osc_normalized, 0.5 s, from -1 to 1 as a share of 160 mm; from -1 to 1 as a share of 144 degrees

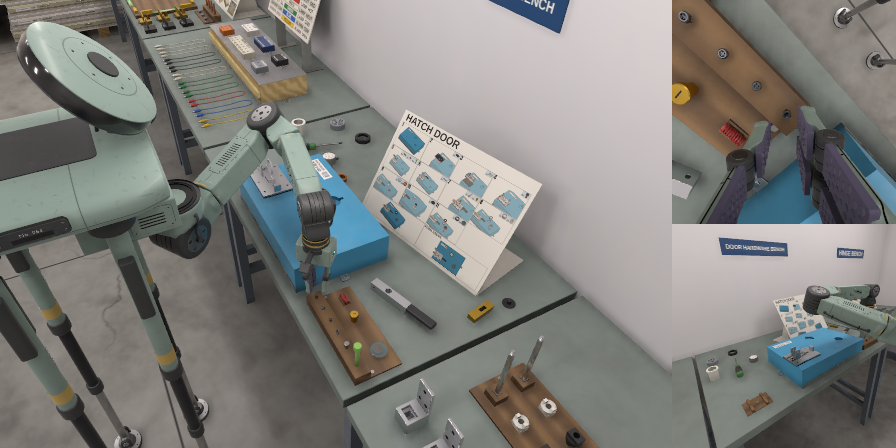R 492 -202 84, 0 0 -100, -71 71 0, 22. Base. Camera 153 -980 1042, 33 67 -67, 89 -45 0

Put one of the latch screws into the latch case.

[-0.003, 0.018, -0.119, 0.000, 0.000, 0.000, 0.64, 0.000, 0.000, 0.000]
